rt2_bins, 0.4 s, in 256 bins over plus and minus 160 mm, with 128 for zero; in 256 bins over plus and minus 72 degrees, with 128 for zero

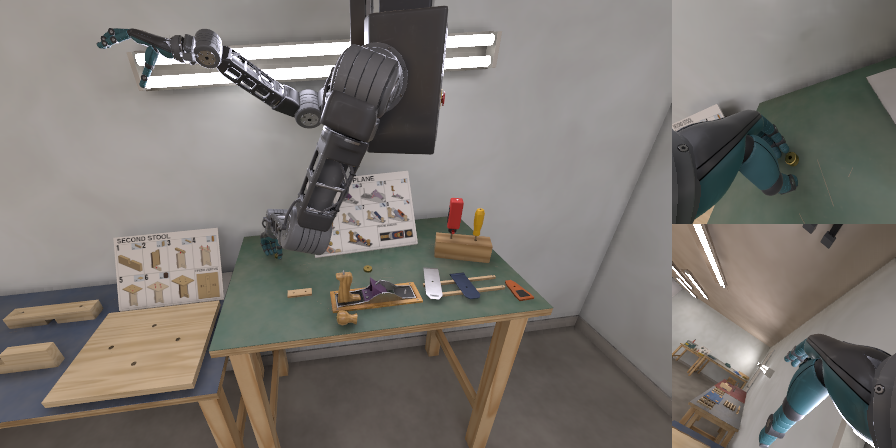R 720 127 699, 75 35 -57, 52 24 82, 96, tips 15 -12 123, 21 106 124, 4 106 125, -13 107 122. L 465 -42 27, -1 0 -100, -81 58 1, 35, tips 15 -22 124, 21 -72 125, 4 -72 125, -12 -72 122. Base. Camera -93 825 680, 29 -83 -47, -95 -30 -5

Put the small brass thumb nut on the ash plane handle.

0 128 128 128 128 128 128 0 128 128 128 128 128 128 128 128 128 128 128 128 132 121 118 128 127 127 162 128 128 128 128 128 128 128 128 128 128 128 128 128 128 128
